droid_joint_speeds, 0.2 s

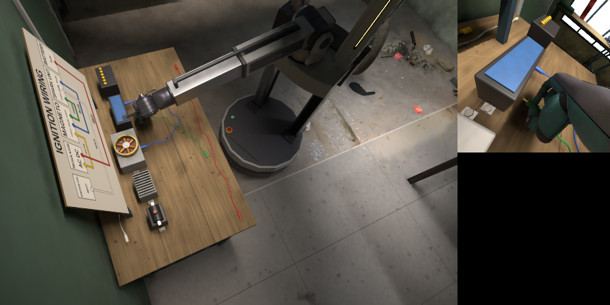R joints 19 80 272 -30 -79 103, 744 -335 853, 15 9 -99, -42 -90 -14, 0, tips 18 38 104, 19 57 103, 7 33 70, -8 29 64, -17 31 56. Torso joints 698. Base. Camera 1075 289 2019, -39 -18 -91, -66 74 14

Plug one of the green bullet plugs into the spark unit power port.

[0.01, 0.00, 0.029, -0.01, 0.11, -0.09, 1.00, 0.000, 0.000, 0.000, 0.000, 0.000, 0.000, 0.000, 0.000, 0.000, 0.000, 0.000, 0.000, 0.000, 0.000, 0.000, 0.000, 0.000, 0.000, 0.00]
